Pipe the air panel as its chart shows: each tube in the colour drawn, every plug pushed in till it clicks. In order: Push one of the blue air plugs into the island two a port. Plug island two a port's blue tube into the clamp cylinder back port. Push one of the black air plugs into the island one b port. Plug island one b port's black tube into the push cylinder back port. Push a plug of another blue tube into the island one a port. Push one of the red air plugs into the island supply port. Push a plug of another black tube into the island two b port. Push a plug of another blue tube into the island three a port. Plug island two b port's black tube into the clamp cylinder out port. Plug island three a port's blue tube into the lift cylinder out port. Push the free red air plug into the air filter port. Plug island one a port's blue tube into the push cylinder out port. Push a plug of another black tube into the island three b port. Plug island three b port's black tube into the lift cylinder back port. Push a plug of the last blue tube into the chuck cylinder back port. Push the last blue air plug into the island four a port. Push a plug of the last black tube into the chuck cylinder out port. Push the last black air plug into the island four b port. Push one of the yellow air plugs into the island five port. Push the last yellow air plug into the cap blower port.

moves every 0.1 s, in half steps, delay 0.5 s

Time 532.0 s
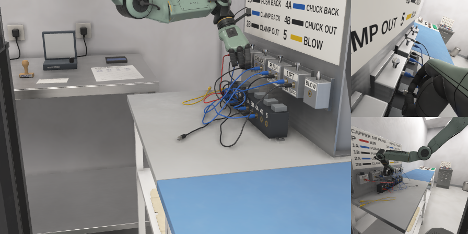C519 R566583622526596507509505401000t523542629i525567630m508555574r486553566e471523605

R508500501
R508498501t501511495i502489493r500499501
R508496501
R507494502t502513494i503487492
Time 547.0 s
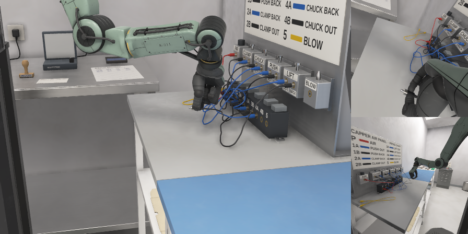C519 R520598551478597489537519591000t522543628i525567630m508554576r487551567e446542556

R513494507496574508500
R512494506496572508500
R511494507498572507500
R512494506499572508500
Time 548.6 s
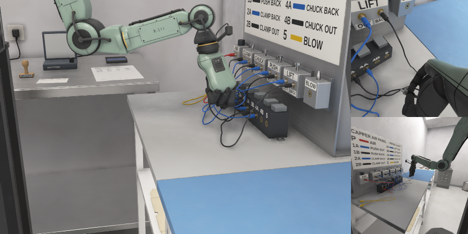C519 R535595558491589545541544420000t522543628i525567630m508554576r487551567e439545565

R555542514502510499500
R547534511499508498500
R540526509t504522488i505479487r500501500
R533518506
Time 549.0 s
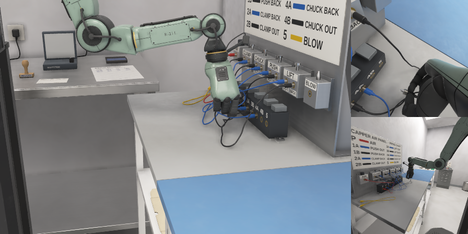C519 R544603560505587548513547413000t522543628i525567630m508554576r487551567e446543566

R524510504
R513504503
R503500500t503520489i504481488m500501499
Rt502516492i503485491m500501498r499501499
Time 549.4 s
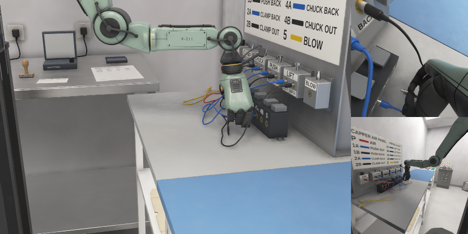C519 R556612563508587548506548413000t522543628i525567630m508554576r487551567e458537566

Rt502512495i502488494m500501498r499501498
R503500500t502511495i502489494m500500499r500500499
R507498502501502502500
R510496502
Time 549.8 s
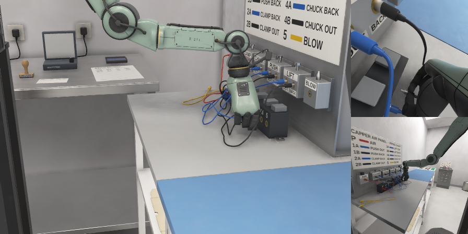C519 R560614564508587548507548412000t522543628i525567630m508554576r487552567e464534567

R510496502500502503500
R510498502500502503500
R513496503i501489494m500499501r500500501
R510498502500502500500
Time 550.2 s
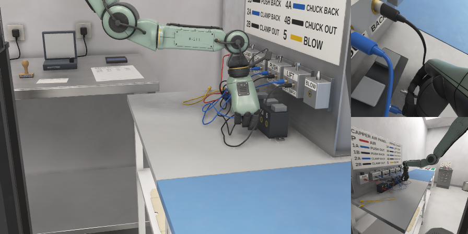C519 R560614564509587548506548412000t521543629i525567631m508555574r486552566e464534567

R510498502
R510500502
R508498501
Rt503514493i503487493
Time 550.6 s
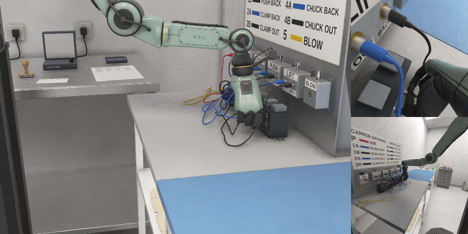C519 R563613565508587548504548412000t522543629i526567631m508555574r486552566e468532567

Rt503516492i503485491
Rt503518490i503483489
Rt503520488i500480487
Rt504522487i503479486
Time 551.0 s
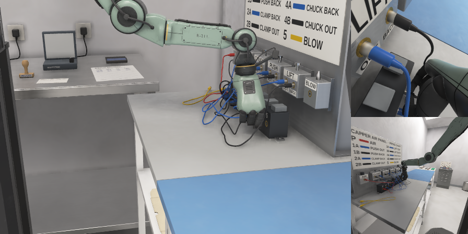C519 R564613565508587548503548412000t521543629i525567631m508554575r486552567e470530567

Rt505523487i505478486
hold
R505498503
R508498504
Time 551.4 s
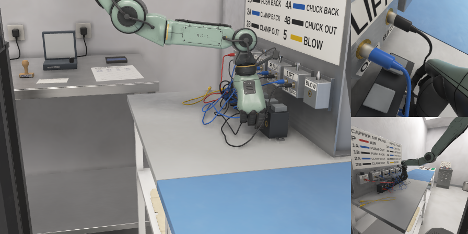C519 R565613565509587548503548412000t521543629i525567631m508554575r486552567e470530567

R512498506
R517498505
R519498505
R521498506
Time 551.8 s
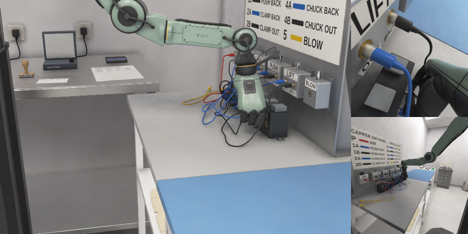C519 R565613565509587548503548412000t521544628i525567631m508554575r486552567e471530567

R521498506
R522498505
R523498507
R523498507
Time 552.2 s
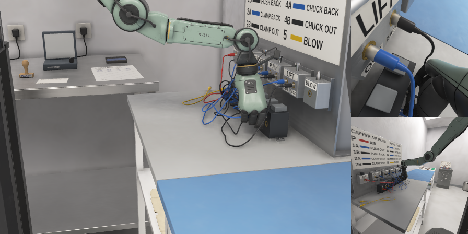C519 R566613565508587548503548412000t520544628i524567631m508554575r486552567e472528567

hold
hold
R512498506
R505498503m500500501
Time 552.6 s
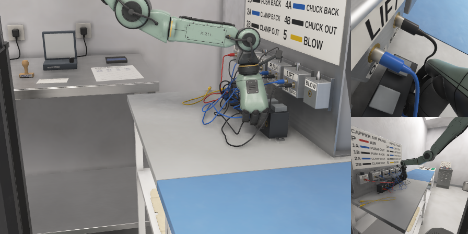C519 R567613566508587548503548412000t519544628i524567631m508554575r486552567e474527567

R504498502t506515491i503484490m500500504r500498503
Rt504503497i501498496m500499507r500498506
Rt504494500i499507499m500497510r500497510
Rt503493501i498509500m500498509r500500508
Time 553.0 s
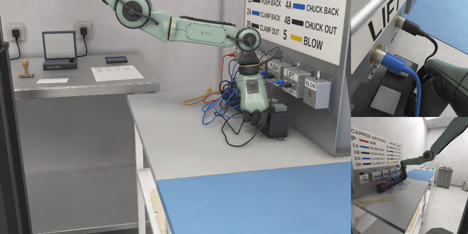C519 R567613566509587548503548412000t518545628i524567631m508554575r486552567e475526567

Rt502492502i498508501m499500507r500499506
Ri499504500r500499504
Rt501496501i499500500m500501502
Ri500499500
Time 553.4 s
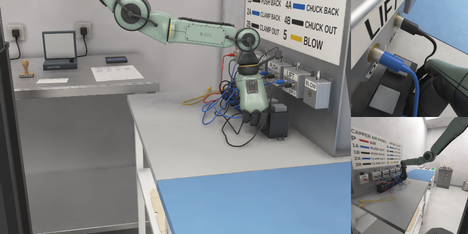C519 R567613566509587548503548412000t520544628i525569630m508553581r486550571e473528567

hold
Ri500499500
Rt501499500
hold
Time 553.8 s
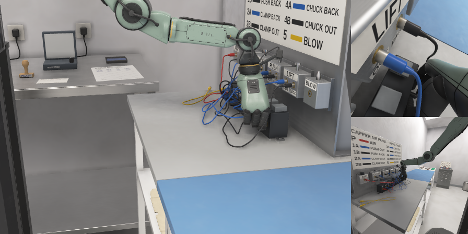C519 R567612566509587548504548413008t522537629i523577630m508552589r486549579e474527567

R498496501t502498500i500501500
R493482501
R483468498
R462464495
R444464491t499501500
R430464492498498501500
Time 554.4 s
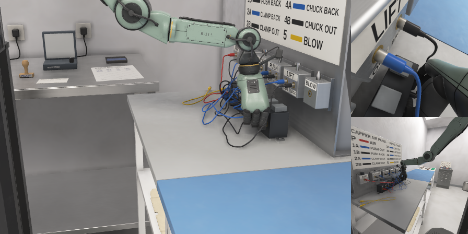C519 R567612566509587548504548413009t522536629i524576631m508552589r486548580e473527567

R422466496496498501500
R417468505491498502500
R413468519490498503500
R413472542487496503500t499503500i500498500
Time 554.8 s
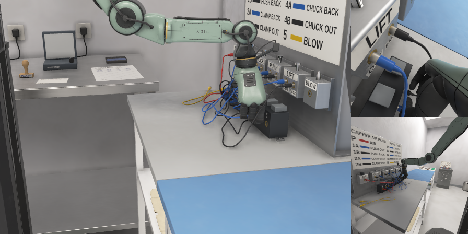C519 R563606565509587548504548412011t524534629i524577631m508552590r486548580e467532567

R420482570483496501500t500503499i501497499m500500499r500500499
R429492593481496502500t500501500i500499500m499500500
R438498601481496502500t500500499i500498499
R443502605483496501500t500498500i499500500m500500501
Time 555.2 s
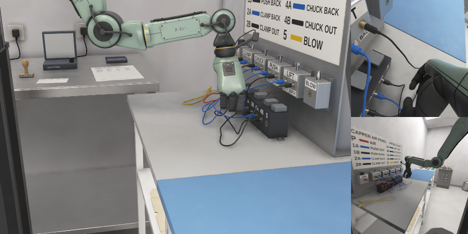C519 R547598564509589545505544410010t523535629i524577631m508552590r486548580e451541568

R450506607483494501500t500499500i500499500
R454510609483494501500t500501501i500501501r500500501
R460518609483496501500
R468526610484496500500
